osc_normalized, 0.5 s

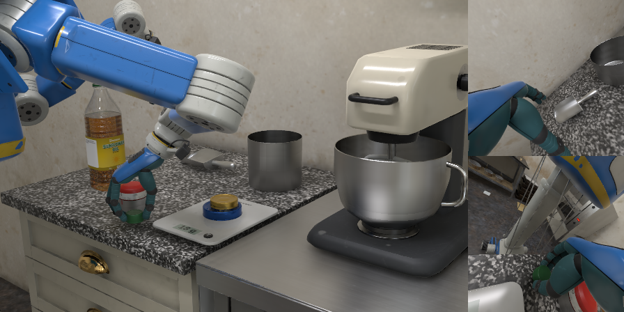R 313 -187 29, 0 0 -100, -70 71 0, 29, tips 16 24 124, 22 67 125, 4 69 125. L 615 3 207, 0 0 -100, -100 0 0, 96, tips 15 12 123, 21 -106 124, 4 -106 125. Camera -417 -1071 466, 74 62 -27, 64 -77 -2

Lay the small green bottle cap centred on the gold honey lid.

[0.379, -0.377, 0.303, 0.001, -0.002, -0.421, 0.70, 0.001, -0.006, 0.003, 0.000, 0.000, 0.000, 0.000, 0.000, 0.000, 0.000, 0.000, 0.000, 0.000, 0.000, 0.000, -1.00, 0.000, 0.000, 0.000, 0.000, 0.000, 0.000, 0.000, 0.000, 0.000]
